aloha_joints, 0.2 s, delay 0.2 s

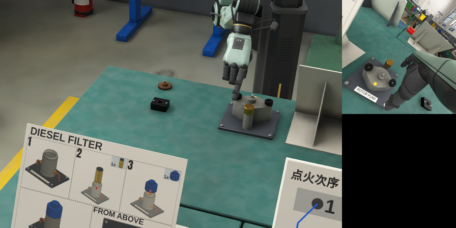R joints -96 -12 138 -14 -91 19, 71 369 125, -1 0 -100, 30 95 0, 83, tips 19 -13 147, 20 125 148, 8 53 90, -13 49 79. Torso joints 727. Base. Camera 312 1957 1099, -1 -82 -57, -100 0 2
[-1.676, -0.217, 2.416, -0.237, -1.595, 0.335, 0.72, 0.019, -0.013, 0.147, 0.020, 0.125, 0.148, 0.008, 0.053, 0.090, -0.013, 0.049, 0.079, 0.727, 0.000, 0.000, 0.000]

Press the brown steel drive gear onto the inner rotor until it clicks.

[-1.636, -0.229, 2.429, -0.214, -1.589, 0.303, 0.61, 0.019, -0.003, 0.149, 0.020, 0.114, 0.150, 0.008, 0.053, 0.090, -0.013, 0.049, 0.079, 0.727, 0.000, 0.000, 0.000]
